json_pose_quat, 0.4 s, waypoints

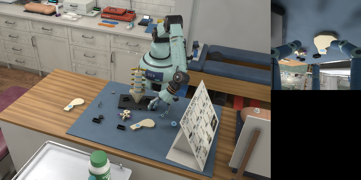R 596 160 89, 31 -45 -83, 93 31 18, 70, tips 0 -43 147, 37 22 147, -37 22 146. Base. Camera 1756 451 1054, -77 -28 -57, -36 93 3
{"arm": {"position": [0.596, 0.160, 0.089], "rotation": [0.273, 0.579, 0.763, -0.091], "gripper": 0.070, "thumb": [0.000, -0.043, 0.147], "index": [0.037, 0.022, 0.147], "middle": [-0.037, 0.022, 0.146]}, "base": [0.000, 0.000, 0.000]}

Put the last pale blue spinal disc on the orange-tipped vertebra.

{"arm": {"position": [0.586, 0.177, 0.082], "rotation": [0.203, 0.726, 0.655, -0.053]}}
